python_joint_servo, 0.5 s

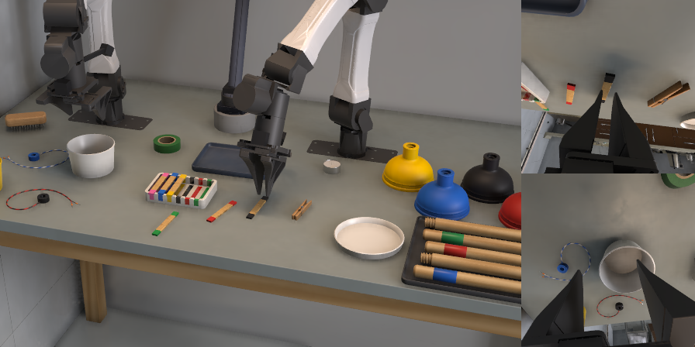R joints 11 -1 108 76 90 12, 266 -249 115, -5 -1 -100, 1 100 -1, 75. L joints 28 -5 133 24 101 20, 336 172 28, 50 -5 -87, 10 99 0, 16. Camera 1811 597 890, -85 -25 -47, -28 96 0
right.servo_j([0.198, -0.017, 1.877, 1.331, 1.572, 0.208])
right.gripper.move(0.075)
left.servo_j([0.492, -0.089, 2.329, 0.412, 1.762, 0.343])
left.gripper.move(0.016)

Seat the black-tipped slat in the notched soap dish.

left.servo_j([0.492, -0.079, 2.338, 0.391, 1.760, 0.340])
left.gripper.move(0.022)
